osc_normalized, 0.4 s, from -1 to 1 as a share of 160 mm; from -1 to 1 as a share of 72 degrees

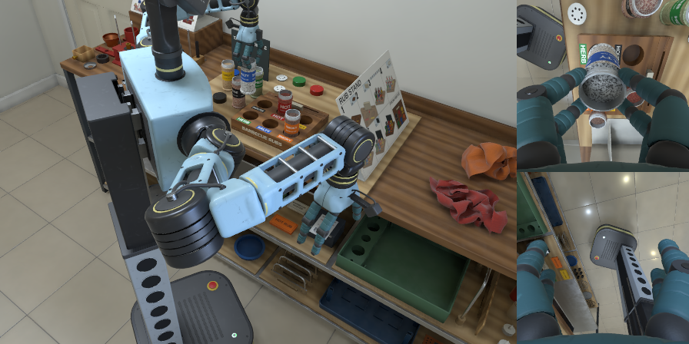R 242 -420 314, 0 0 -100, -95 -31 0, 112, tips 19 -66 131, 19 66 131, -19 66 131, -19 -66 131. L 408 358 274, 0 1 -100, 85 52 0, 31, tips 19 23 130, 19 -24 131, -19 -23 131, -19 22 131. Base. Camera -138 -856 966, 33 66 -67, 91 -42 2

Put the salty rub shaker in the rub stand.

[0.003, -0.002, -0.001, 0.000, 0.000, 0.000, -1.00, 0.000, 0.000, 0.000, 0.000, 0.000, 0.000, 0.000, 0.000, 0.000, 0.000, 0.000, 0.000, 0.189, -0.409, -0.307, 0.000, 0.000, 0.000, 0.71, 0.000, 0.000, 0.000, 0.000, 0.000, 0.000, 0.000, 0.000, 0.000, 0.000, 0.000, 0.000, 0.000, 0.000, 0.000]
